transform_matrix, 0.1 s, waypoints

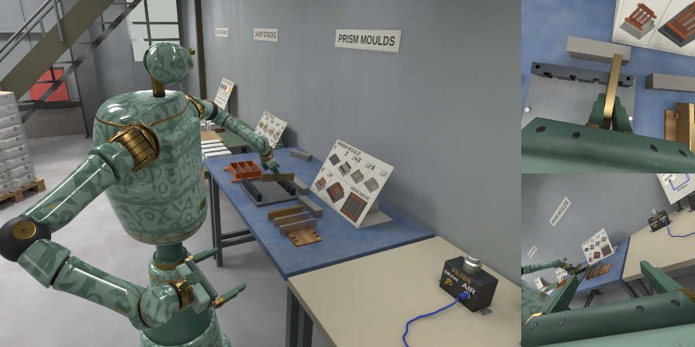R 314 -349 240, 60 80 -7, 72 -58 -39, 110. L 362 567 105, 44 19 -88, 42 -91 1, 14. Base. Camera 503 -1047 807, -13 91 -39, 99 14 0
right matrix: 0.348 0.720 0.601 0.314 -0.186 -0.575 0.796 -0.349 0.919 -0.389 -0.066 0.240; gripper: 0.110
left matrix: 0.795 0.418 0.440 0.362 0.371 -0.908 0.192 0.567 0.480 0.011 -0.877 0.105; gripper: 0.014
base: 0.000 0.000 0.000

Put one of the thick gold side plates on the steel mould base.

right matrix: 0.353 0.724 0.593 0.314 -0.181 -0.569 0.802 -0.350 0.918 -0.390 -0.070 0.239
left matrix: 0.793 0.420 0.441 0.361 0.370 -0.908 0.197 0.566 0.483 0.007 -0.875 0.108; gripper: 0.000
base: -0.016 0.030 0.043
